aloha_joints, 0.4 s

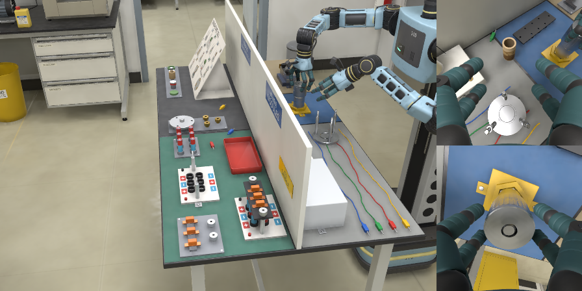R joints 84 33 -85 89 -97 90 -54, 522 -124 121, 4 1 -100, 33 -95 0, 56, tips 19 -36 131, 19 36 131, -19 36 131, -19 -36 131. L joints 38 49 -34 125 -123 68 -76, 520 113 204, 58 -50 -64, -65 -76 0, 59, tips 19 38 131, 19 -38 131, -19 -38 131, -19 38 131. Torso joints 722. Base. Camera 1156 1644 980, -12 -84 -53, -99 16 -2
[0.656, 0.852, -0.585, 2.180, -2.148, 1.181, -1.328, 0.53, 0.019, 0.038, 0.131, 0.019, -0.038, 0.131, -0.019, -0.038, 0.131, -0.019, 0.038, 0.131, 1.463, 0.573, -1.475, 1.548, -1.690, 1.572, -0.934, 0.50, 0.019, -0.036, 0.131, 0.019, 0.036, 0.131, -0.019, 0.036, 0.131, -0.019, -0.036, 0.131, 0.722, 0.000, 0.000, 0.000]

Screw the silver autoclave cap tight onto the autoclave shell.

[0.656, 0.853, -0.585, 2.180, -2.147, 1.180, -1.329, 0.53, 0.019, 0.038, 0.131, 0.019, -0.038, 0.131, -0.019, -0.038, 0.131, -0.019, 0.038, 0.131, 1.468, 0.543, -1.477, 1.497, -1.666, 1.606, -0.954, 0.50, 0.019, -0.036, 0.131, 0.019, 0.036, 0.131, -0.019, 0.036, 0.131, -0.019, -0.036, 0.131, 0.722, 0.000, 0.000, 0.000]
